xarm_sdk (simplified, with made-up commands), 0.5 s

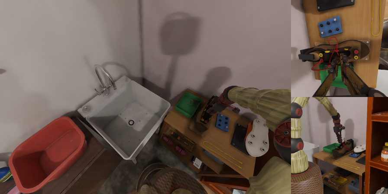R 620 91 152, 21 0 -98, -98 1 -21, 5. Base. Head 39 54. Camera 33 238 841, 46 37 -81, 62 -78 0
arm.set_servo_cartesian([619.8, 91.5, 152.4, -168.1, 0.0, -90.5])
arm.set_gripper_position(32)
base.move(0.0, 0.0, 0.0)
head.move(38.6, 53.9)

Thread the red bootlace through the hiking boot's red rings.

arm.set_servo_cartesian([620.8, 93.1, 171.2, -179.4, 0.0, -90.5])
arm.set_gripper_position(1)
base.move(0.1, -0.1, 0.0)
head.move(38.5, 53.9)
